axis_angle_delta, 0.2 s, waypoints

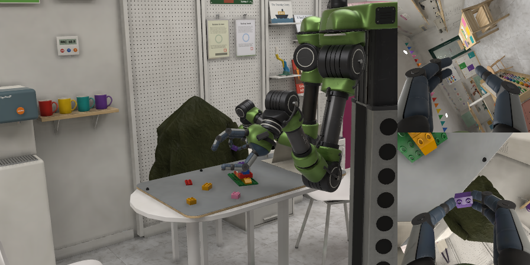R 397 -535 877, 48 -44 -76, 85 2 52, 26, tips 0 -22 144, 12 21 146, -12 22 146. L 490 550 1113, 91 28 -29, -39 38 -84, 43, tips 0 30 145, 12 -29 146, -12 -29 146. Base. Camera 512 1730 1422, 3 -98 -20, -100 -2 -4

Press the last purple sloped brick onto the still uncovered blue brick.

right position: -0.3 1.8 0.1; rotation: 0.34 -0.65 -0.68 22.7; gripper: 1.1; thumb: 0.0 1.5 -0.5; index: 0.0 -1.4 -0.4; middle: 0.0 -1.1 -0.4
left position: 0.0 0.0 0.0; rotation: -0.33 0.90 -0.27 0.1; gripper: 4.3; thumb: 0.0 0.0 0.0; index: 0.0 0.0 0.0; middle: 0.0 0.0 0.0
